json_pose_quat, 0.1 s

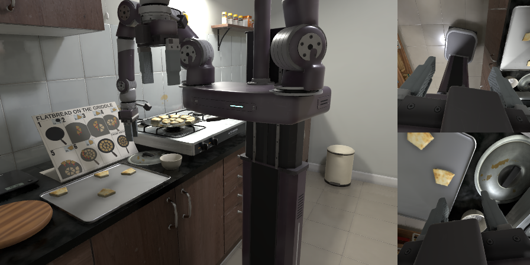R 171 -503 153, -1 0 -100, -73 -69 1, 59. L 350 6 425, 0 0 -100, 0 -100 0, 94. Base. Camera 709 532 464, -64 -72 -26, -74 67 -4
{"right": {"position": [0.171, -0.503, 0.153], "rotation": [0.004, 0.918, -0.396, -0.004], "gripper": 0.059}, "left": {"position": [0.350, 0.006, 0.425], "rotation": [0.001, -1.000, 0.000, 0.000], "gripper": 0.094}, "base": [0.000, 0.000, 0.000]}

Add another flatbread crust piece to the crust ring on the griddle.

{"right": {"position": [0.215, -0.473, 0.133], "rotation": [0.000, 0.900, -0.436, 0.000]}, "left": {"rotation": [0.000, -1.000, 0.000, 0.000]}}
